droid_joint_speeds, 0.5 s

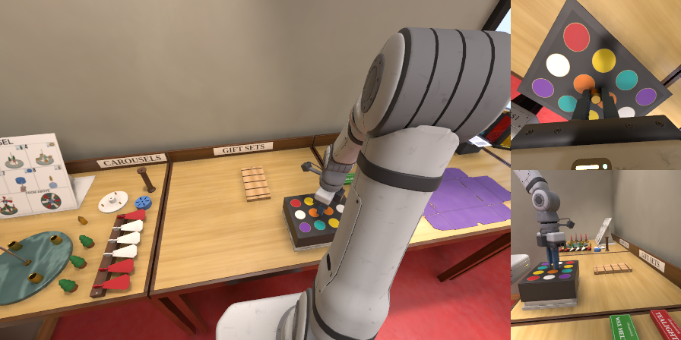R joints 23 14 132 -1 34 -68, 399 -146 108, -1 -1 -100, 72 -70 0, 19. Torso joints 489. Base. Camera 5 139 705, 71 -10 -69, -14 -99 0

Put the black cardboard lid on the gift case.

[0.01, 0.05, 0.01, 0.00, -0.07, 0.00, 1.00, 0.000, 0.000, 0.000, 0.000]
